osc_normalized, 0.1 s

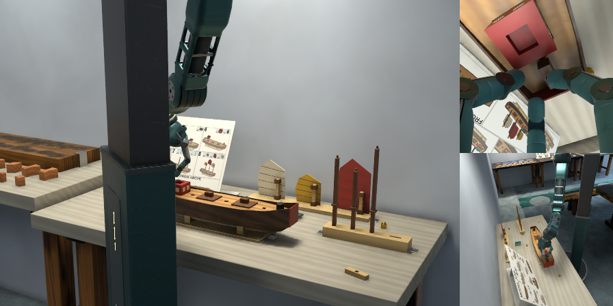R 99 422 882, -5 10 -99, -92 39 8, 27, tips 0 -22 152, 19 11 152, -19 11 152. Base. Camera -472 -1278 1377, 40 88 -24, 91 -41 0

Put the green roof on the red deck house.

[0.124, -0.065, -0.003, -0.008, -0.010, 0.077, 0.63, 0.000, 0.000, 0.000, 0.000, 0.000, 0.000, 0.000, 0.000, 0.000, 0.000, 0.000, 0.000]
